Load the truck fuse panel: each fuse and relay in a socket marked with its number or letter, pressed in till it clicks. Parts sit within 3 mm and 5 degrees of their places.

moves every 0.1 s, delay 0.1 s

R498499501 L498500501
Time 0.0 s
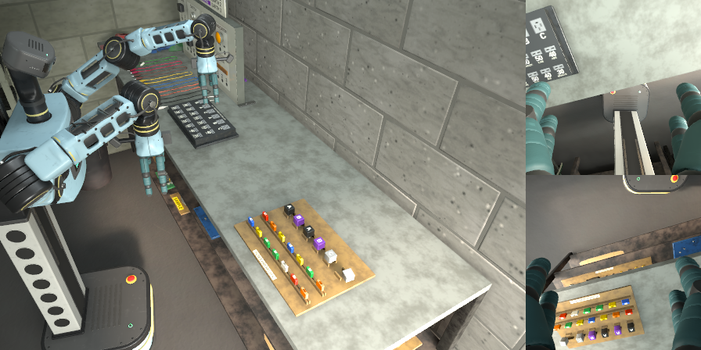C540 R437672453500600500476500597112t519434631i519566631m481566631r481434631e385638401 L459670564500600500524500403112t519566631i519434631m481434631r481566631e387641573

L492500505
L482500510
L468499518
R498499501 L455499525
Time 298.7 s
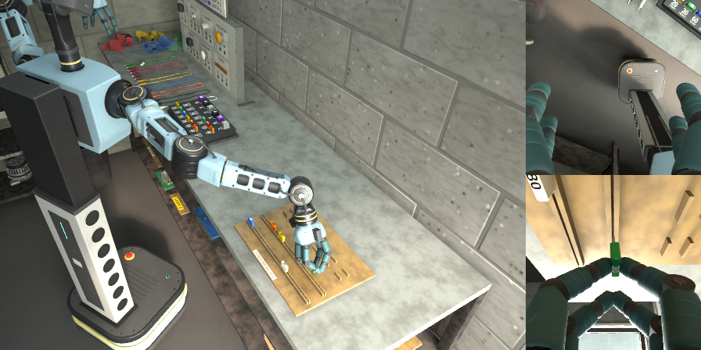C540 R544727425523589460587500550001t519493630i519511631m481504630r481495630e458665463 L345647649500600500587500450112t519566631i519434631m481434631r481566631e279617620

hold
R499497500
hold
hold
R497492506
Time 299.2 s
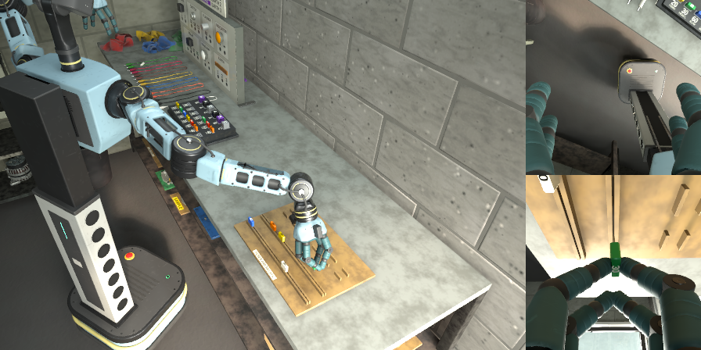C540 R544726425523589460587500550001t519493630i519511631m481504630r481495630e458665462 L345647649500600500587500450112t519566631i519434631m481434631r481566631e279617619

R494487512
R489484525e482497487
R483486536e479499485
R478490549
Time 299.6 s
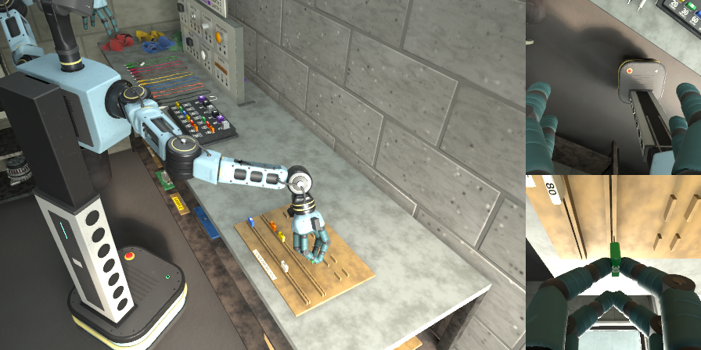C540 R542721432523589460587500550001t519493630i519511631m481504630r481495630e453664458 L345647649500600500587500450112t519566631i519434631m481434631r481566631e279617620

R474494557
R472497562501500500500
R471499564
R470499564
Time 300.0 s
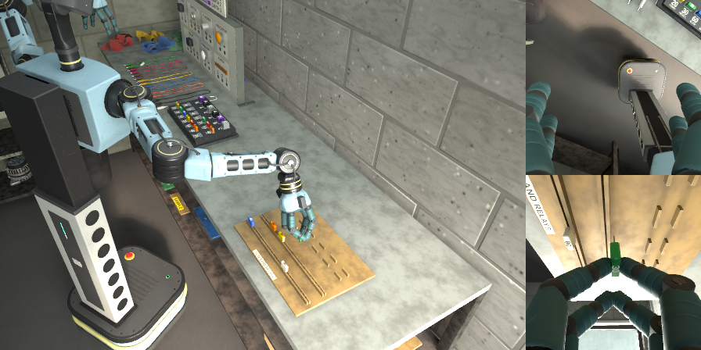C540 R533720451524588460587499550001t519493630i519511631m481504630r481495630e446663454 L345647649500600500587500450112t519566631i519434631m481434631r481566631e279617620

R469500564501500500500e494503497
R469500564
R469500564
R468500564
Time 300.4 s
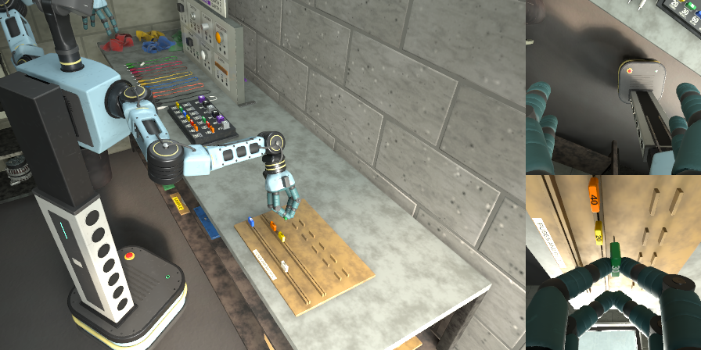C540 R523720472524588460587499550001t519493630i519511631m481504630r481495630e445663454 L345647649500600500587500450112t519566631i519434631m481434631r481566631e279617619

R467500563502500500500e512502507
R466500563e515504509
R466500562
R466500562
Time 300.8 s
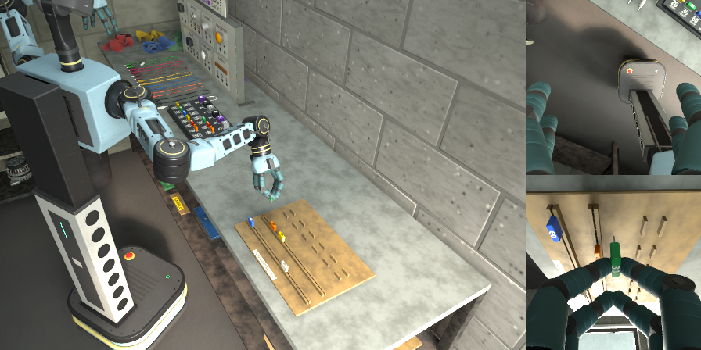C540 R512720493525588461587498550001t519493630i519511631m481504630r481495630e450664456 L345647649500600500587500450112t519566631i519434631m481434631r481566631e279617619

R466500562
R465500562
R464499562e536499531
R463500561
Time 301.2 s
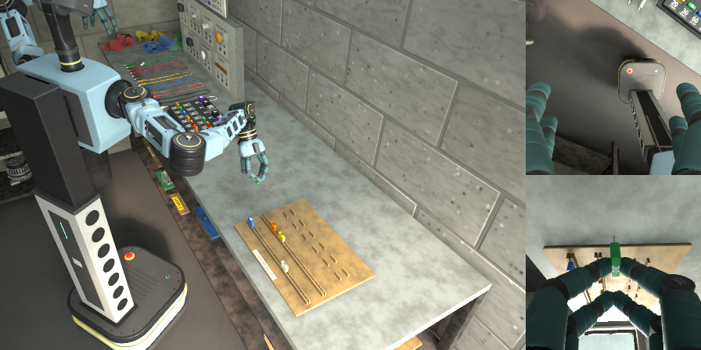C540 R501720514525589461587498550001t519493630i519511631m481504630r481495630e460662464 L345647649500600500587500450112t519566631i519434631m481434631r481566631e279617619

R463499560501500500500
R463499560t500529480i500456461
R462499560
R462500560
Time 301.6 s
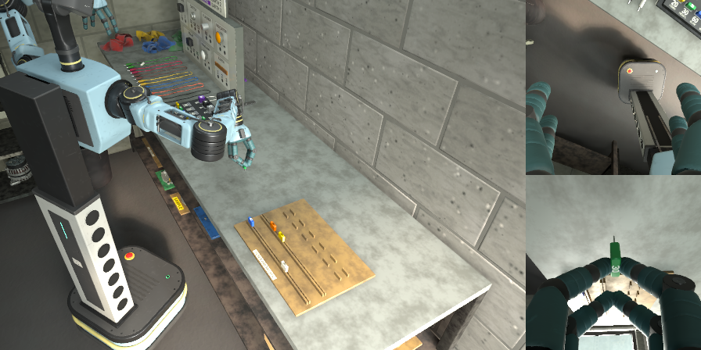C540 R488720534526588461587497550001t519493630i519511631m481504630r481495630e473660480 L345647649500600500587500450112t519566631i519434631m481434631r481566631e279617619

R461500559
R460500559
R459499559501500500500e517487573
R459499559e510488575
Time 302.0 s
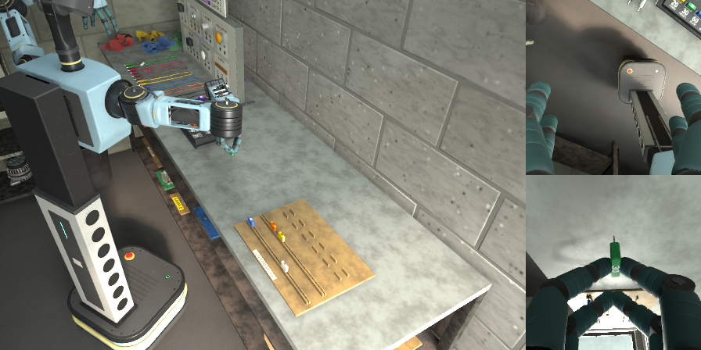C540 R476720554526588461586497550001t519493630i519511631m481504630r481495630e481656503 L345647649500600500587500450112t519566631i519434631m481434631r481566631e279617619

R459499558e503489575
R459500558e497493572
R458500557502500500500e490497571
R457500557e484497569
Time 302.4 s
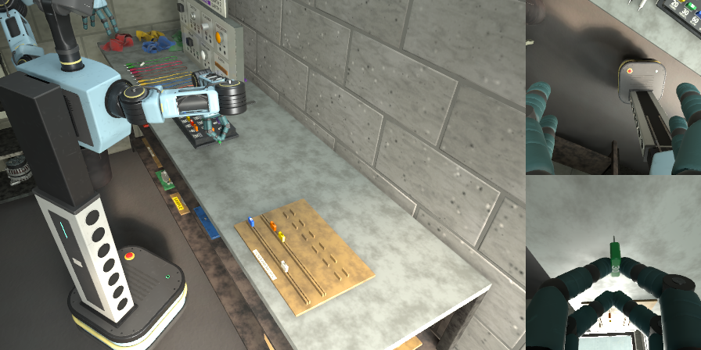C540 R462720573526588461586497550001t519493630i519511631m481504630r481495630e481653528 L345647650500600500587500450112t519566631i519434631m481434631r481566631e279617619

R458500555
R461501550
R465502544
R471503536
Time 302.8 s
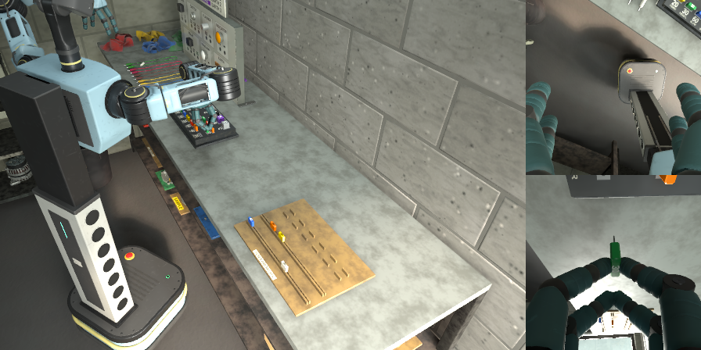C540 R449720590526589462586496550001t519493630i519511631m481504630r481495630e474654548 L345647650500600500587500450112t519566631i519434631m481434631r481566631e279618619

R476505529
R484506520
R490506512
R495505506
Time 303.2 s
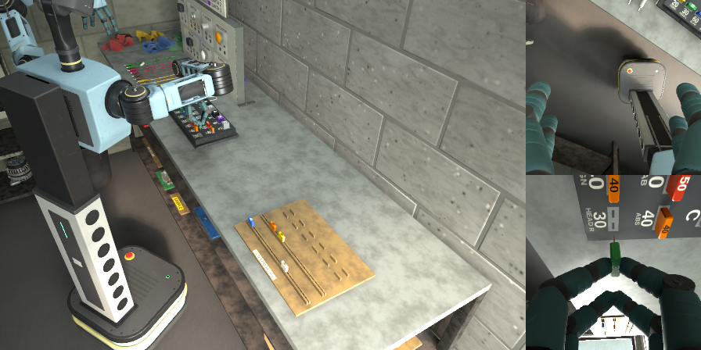C540 R442722599526589462586496550001t519493630i519511631m481504630r481495630e468656556 L345647650500600500587500450112t519566631i519434631m481434631r481566631e279618619

hold
hold
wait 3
R501499498
hold
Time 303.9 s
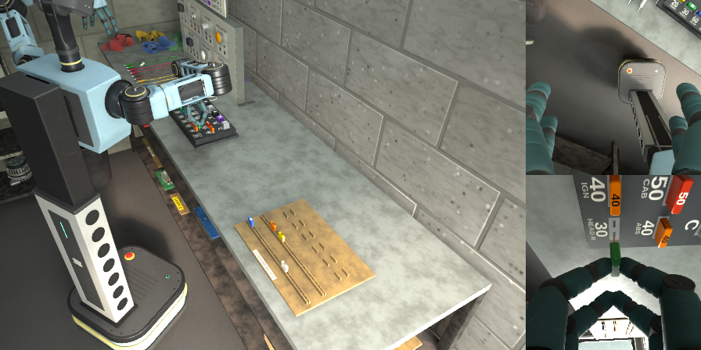C540 R442723599526589462586496550001t519493630i519511631m481504630r481495630e468656557 L345647650500600500587500450112t519566631i519434631m481434631r481566631e279618619

hold
R501500498
hold
Rt500529481i500455460
hold
R500500499
R500505499
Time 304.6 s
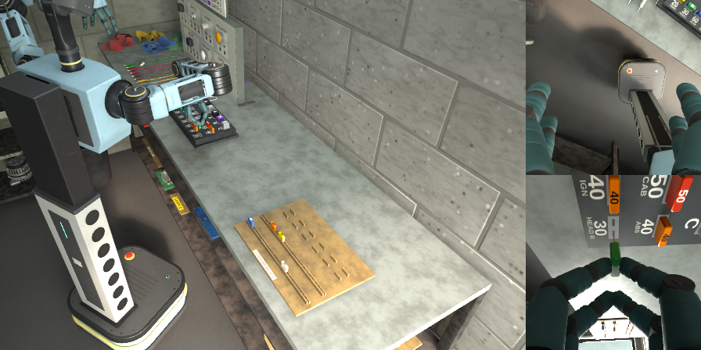C540 R442723599526589463586496550001t519493630i519510631m481504630r481495630e468656557 L345647650500600500587500450112t519566631i519434631m481434631r481566631e279618619

R500511498500499500500
R501515498
R501515499
R500512499
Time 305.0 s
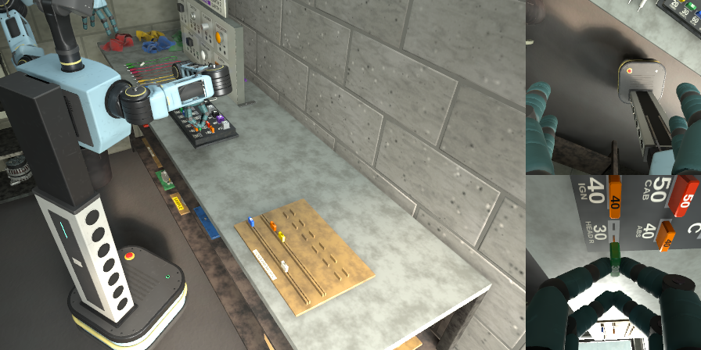C540 R442727599526589462586496551001t519493630i519510631m481504630r481495630e468658557 L345647650500600500587500450112t519566631i519434631m481434631r481566631e279618619

R500509499
R500508499
R500508498
R500508498
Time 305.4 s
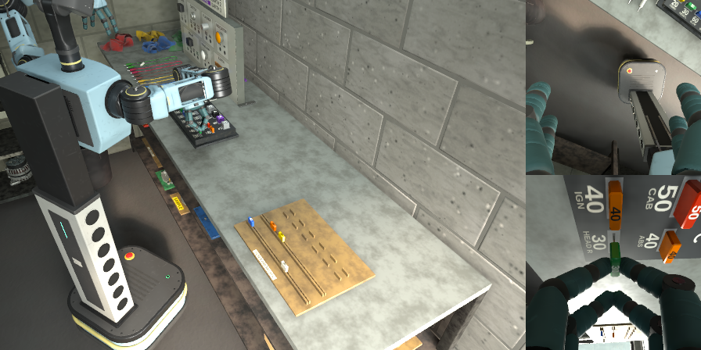C540 R442730599526589463586496551001t519493630i519510631m481504630r481495630e467660557 L345647650500600500587500450112t519566631i519434631m481434631r481566631e279618619

R500509498
hold
hold
hold
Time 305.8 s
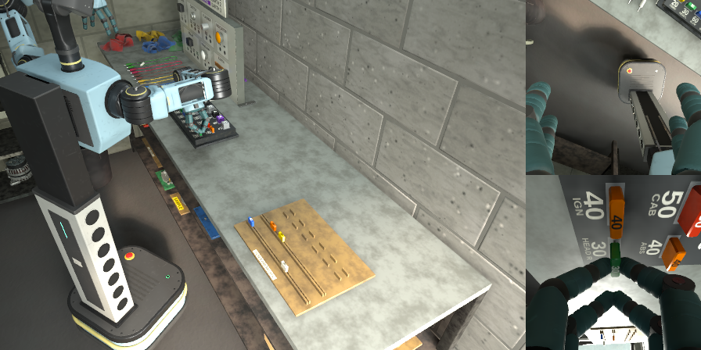C540 R442732599526589463586496551001t519493630i519510631m481504630r481495630e467660558 L345647649500600500587500450112t519566631i519434631m481434631r481566631e279618619

hold
hold
R500504499
R500508499
R500510499
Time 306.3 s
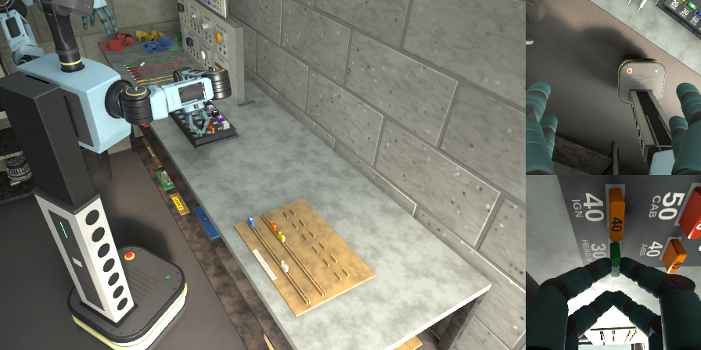C540 R442733599526589463586496551001t519493630i519510631m481504630r481495630e467661558 L345647649500600500587500450112t519566631i519434631m481434631r481566631e279618619

R500512498e498502502
R501513497t500530479i500456463
R501512497
R501507497
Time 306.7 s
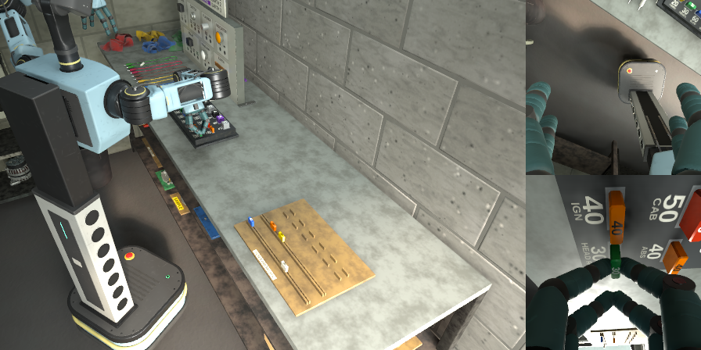C540 R442733599526589464586495551001t518494630i519511631m481504630r481495630e467660558 L344647649500600500587500450112t519566631i519434631m481434631r481566631e279617619

R501503498
R501500499
R500498499
R500498499
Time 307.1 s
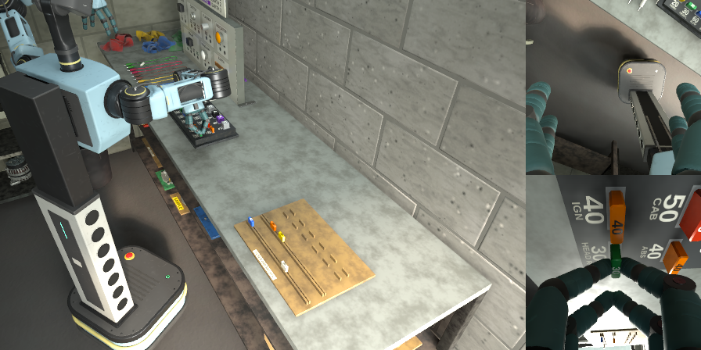C540 R442733599526589463586496551001t518494630i519511631m481504630r481495630e467660558 L345647650500600500587500450112t519566631i519434631m481434631r481566631e279618619

hold
hold
Rt500516491i500474485m500477485r500523485
Rt499500500i500500499m500499500r500499500
Rt500498500i500502500m500502500r500498500
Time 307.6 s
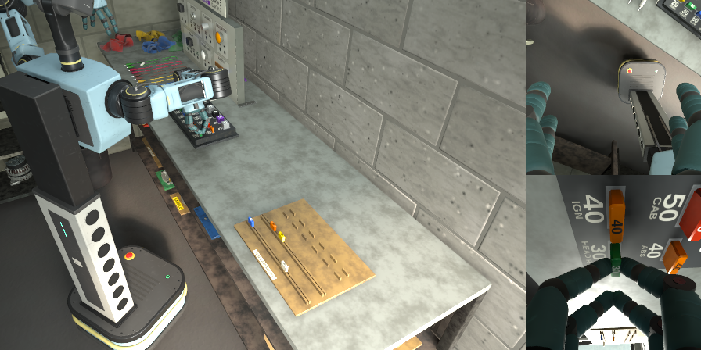C540 R442733599526589463586496551002t518493630i519511631m481505630r481495630e467660558 L345647650500600500587500450112t519566631i519434631m481434631r481566631e279617619

R500498499t500496500i500504500m500504500r500496500
R500493498t500490500i500509500m500512500r500490500
R501486497t500485500i500513499m500515500r500487500
R505479492t500489501i500507500m500513501r500488501
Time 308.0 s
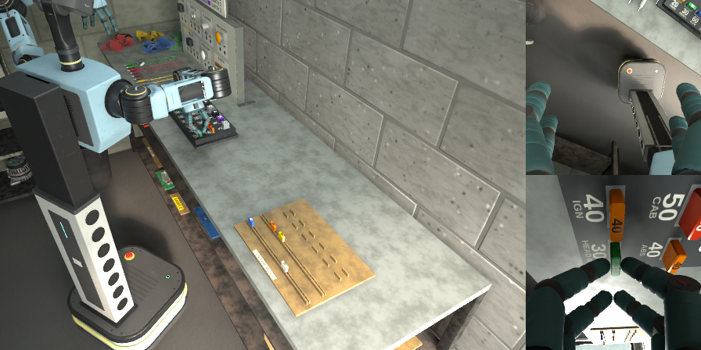C540 R442732599526589463586496551016t518485630i519518631m481512630r481488630e467659558 L345647650500600500587500450112t519566631i519434631m481434631r481566631e279617619

R512475485
R523477472
R533482461r500498500
R540489452e527491446
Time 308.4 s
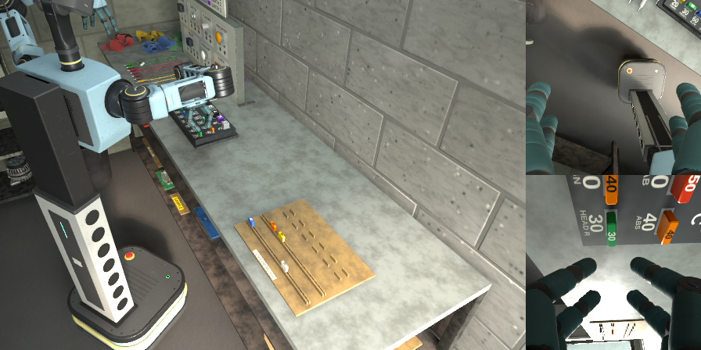C540 R447724594526589463586496551030t518477631i519523631m481522631r481478631e473655549 L344647650500600500587500450112t519566631i519434631m481434631r481566631e279617619

R542495447e524492441
R542498444
R541500443499500501500
R541500443
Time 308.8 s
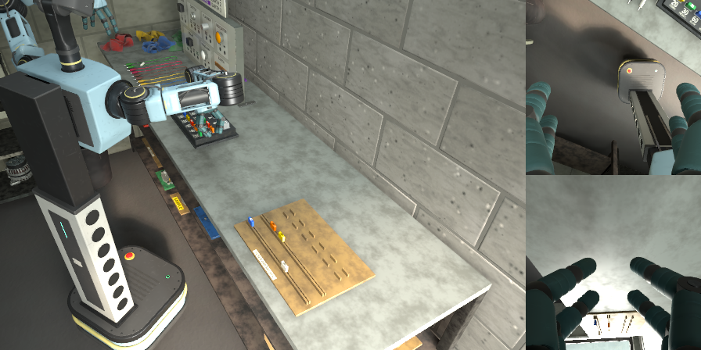C540 R461722577526589464586496551030t518477631i519523631m481522631r481478631e481654528 L345647649500600500587500450112t519566631i519434631m481434631r481566631e279618619

R540500442
R539500441
R537501440
R536501440
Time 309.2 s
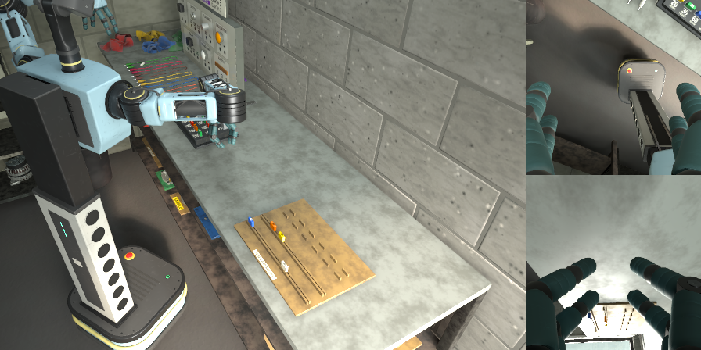C540 R475722558525590464586497551030t518477631i519523631m481522631r481477631e481656503 L345647649500600500587500450112t519566631i519434631m481434631r481566631e279618619

R536500439
R535500439498500500500
R534500438
R532500437
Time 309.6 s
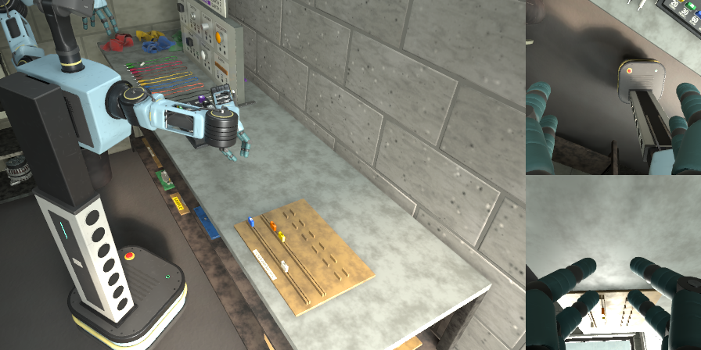C540 R487722538525590463586497551030t518477631i519523631m481522631r481477631e473661481 L345647649500600500587500450112t519566631i519434631m481434631r481566631e279618619

R531500436
R530500435e459508455
R529500435e458508460
R528500435499501500500e461507468
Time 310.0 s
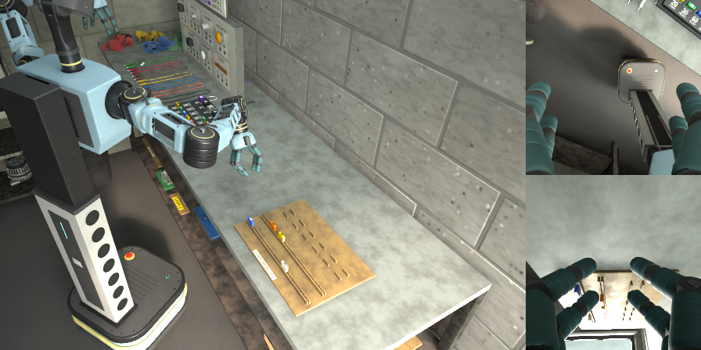C540 R498722517524590463586498551030t518477631i519523631m481522631r481477631e460663464 L345647649500600500587500450112t519566631i519434631m481434631r481566631e279618619

R526500434e462504472
R525500434e464501476
R524500433e467498480
R523499432e470498484
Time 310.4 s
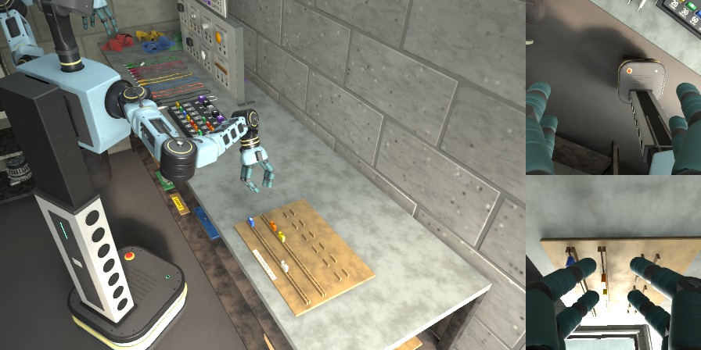C540 R507723496523590462586499550030t518477631i519523631m481522631r481477631e448664455 L345647649500600500587500450112t519566631i519434631m481434631r481566631e279617619

R522499432e475498488
R521499431e477499490
R520500431499500500500e481499492
R518500431e485499494
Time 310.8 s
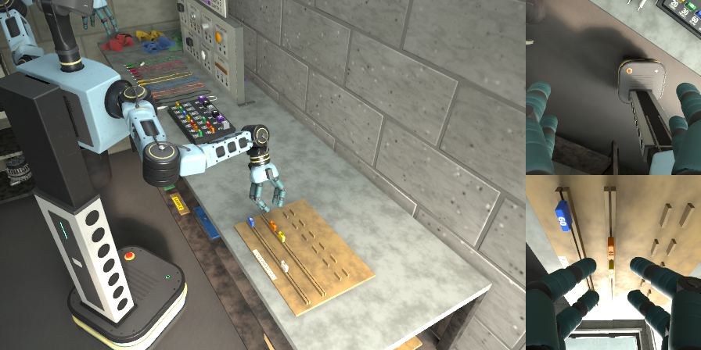C540 R515723474523590462586499550030t518477631i519523631m481522631r481477631e439664451 L345647649500600500587500450112t519566631i519434631m481434631r481566631e279617620

R517500431e487499495
R516500431e492499497
R514501433e495499498
R512504438498500500500e499501500
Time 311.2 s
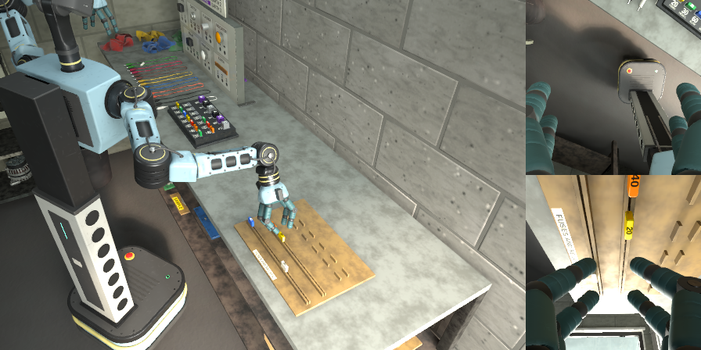C540 R521723452523590462587499550030t518477631i519523631m481522631r481477631e436664450 L345647649500600500587500450112t519566631i519434631m481434631r481566631e279617619

R510508446
R508513457
R505516468
R503516480
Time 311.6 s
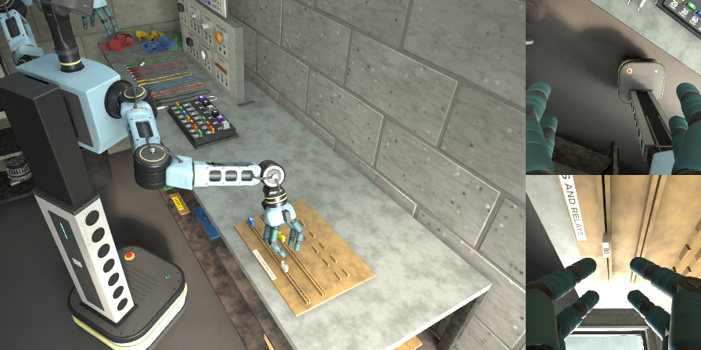C540 R525726435522589461587500550030t518477631i519523631m481522631r481477631e438665451 L345647649500600500587500450112t519566631i519434631m481434631r481566631e279617619

R501513489
R500508495
R499504498
hold
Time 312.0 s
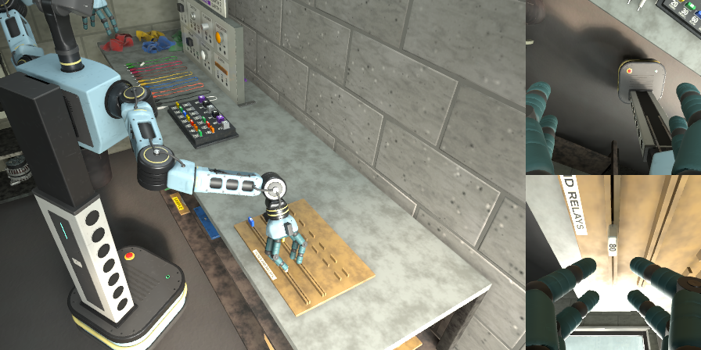C540 R526731431522589461587500550030t518477631i519523631m481522631r481477631e439666451 L345647649500600500587500450112t519566631i519434631m481434631r481566631e279617619

hold
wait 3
R499499501
R498499501
hold
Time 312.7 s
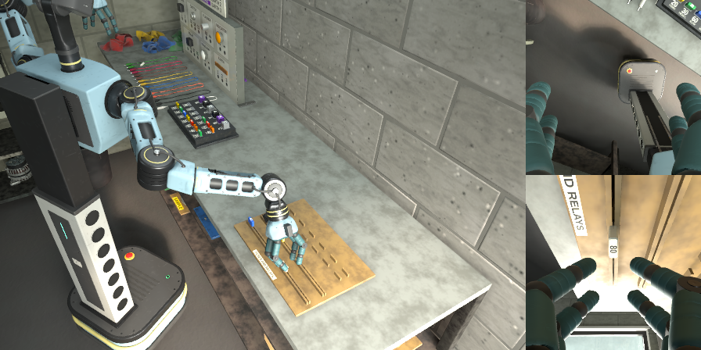C540 R526731431523589461587500550030t518477631i519523631m481522631r481477631e438666451 L345647649500600500587500450112t519566631i519434631m481434631r481566631e279617619

hold
hold
R499506500t500505500i500495500m500495500r500505500
R498513501
R499515501t500505500i500495500m500495500
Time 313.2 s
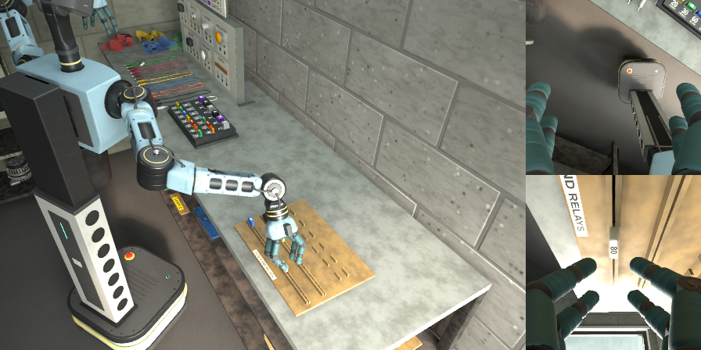C540 R525732431522589461587500550026t518479631i519521631m481520631r481479631e439666451 L345647649500600500587500450112t519566631i519434631m481434631r481566631e279617619

R499513501t500505500i500495500m500495500r500505500
R499507500t500505500i500495500m500495500r500505500
Rt500505500i500495500m500495500
Rt500505500i500495500m500495500r500505500
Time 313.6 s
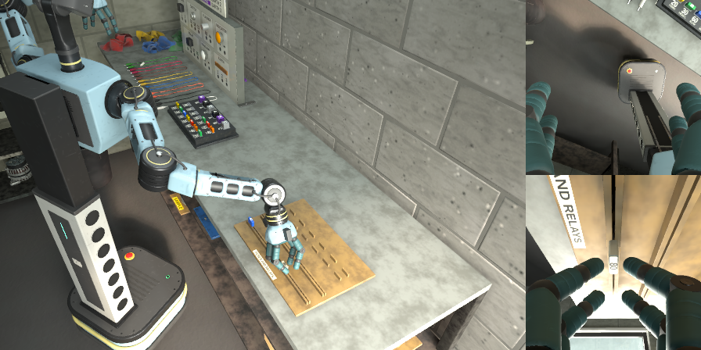C540 R525736431522589460587500550014t518485631i519515631m481514631r481485631e439667452 L345647649500600500587500450112t519566631i519434631m481434631r481566631e279617619

Rt500505500i500495500m500495500r500505500
Rt500506500i500495500m500495500r500505500
Rt500501500i500499500m500495500r500505500
Rm500495500r500505500
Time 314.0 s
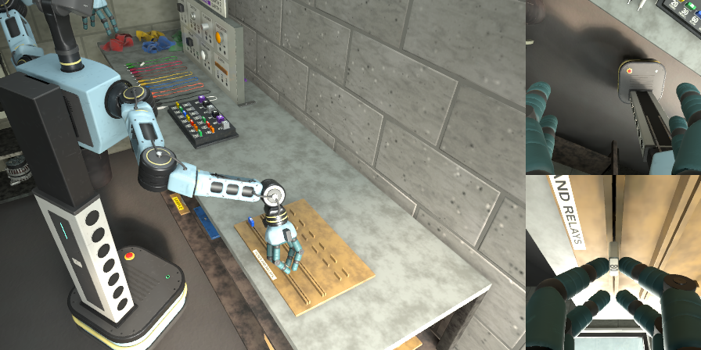C540 R525736431523589461587500550006t518490632i519512632m481509631r481490631e439667452 L345647649500600500587500450112t519566631i519434631m481434631r481566631e279617619

R499499500i500500499m500496500r500505500
R499495500t500509496i500488495m500491495r500509496
R499488500t500521489i500470483m500473482r500526483
R499478500t500530480i500458468m500461466r500538467
